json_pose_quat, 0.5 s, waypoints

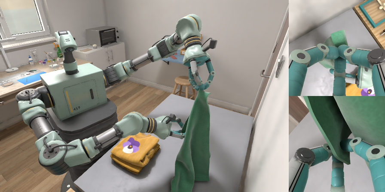R 585 244 987, 42 83 -36, 35 -52 -78, 0, tips 0 -5 147, 11 7 146, -4 4 148. L 630 251 1210, 59 -32 -74, 9 -89 46, 1, tips 0 9 144, 5 -2 141, -12 -1 143. Base. Camera 907 -240 1483, -67 55 -50, 65 76 -2
{"right": {"position": [0.585, 0.244, 0.987], "rotation": [0.489, -0.823, -0.044, -0.284], "gripper": 0.000, "thumb": [0.000, -0.005, 0.147], "index": [0.011, 0.007, 0.146], "middle": [-0.004, 0.004, 0.148]}, "left": {"position": [0.630, 0.251, 1.210], "rotation": [0.210, 0.925, 0.114, 0.294], "gripper": 0.001, "thumb": [0.000, 0.009, 0.144], "index": [0.005, -0.002, 0.141], "middle": [-0.012, -0.001, 0.143]}, "base": [0.000, 0.000, 0.000]}

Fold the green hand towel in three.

{"right": {"position": [0.588, 0.209, 1.013], "rotation": [0.450, -0.832, -0.063, -0.320], "gripper": 0.036, "thumb": [0.000, 0.022, 0.129], "index": [-0.020, -0.011, 0.122], "middle": [0.029, -0.017, 0.117]}, "left": {"position": [0.632, 0.246, 1.230], "rotation": [0.257, 0.886, 0.260, 0.285], "gripper": 0.013, "thumb": [0.000, -0.009, 0.132], "index": [-0.015, 0.009, 0.125], "middle": [0.014, 0.009, 0.125]}}
